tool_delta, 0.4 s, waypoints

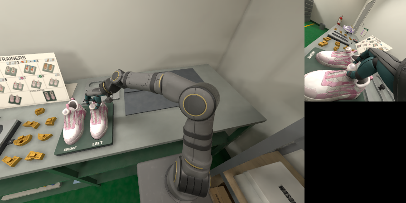R -290 421 352, -34 92 -19, -93 -30 21, 15, tips 14 20 104, 13 58 106, 5 37 56. Base. Head -12 48. Camera 1387, 0 74 67, 100 0 0

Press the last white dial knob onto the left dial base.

R494500510500500500485t500503499i500496499m500501500 B500500500
